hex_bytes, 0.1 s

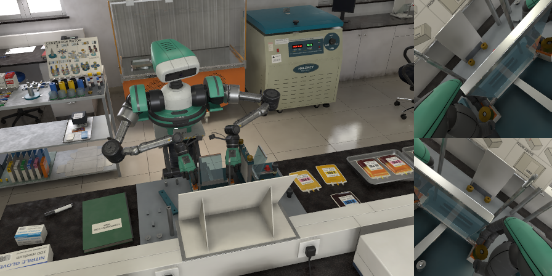R -111 1105 1408, 11 99 4, 31 0 -95, 24, tips 13 27 124, 24 66 125, 7 67 125, -10 41 58, -22 41 53. L 69 1104 1445, 0 100 9, 3 -9 100, 24, tips 18 -27 125, 24 -66 125, 6 -66 125, -10 -41 58, -22 -41 53. Base. Camera 1187, -2 52 85, 100 4 0

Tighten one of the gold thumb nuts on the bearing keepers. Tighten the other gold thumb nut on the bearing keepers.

7FE8007FA85080659CBC18008008008008008008008008008008008008008008007FA7FE80280A83B589BC1800800800800800800800800800800800800800800800800800800
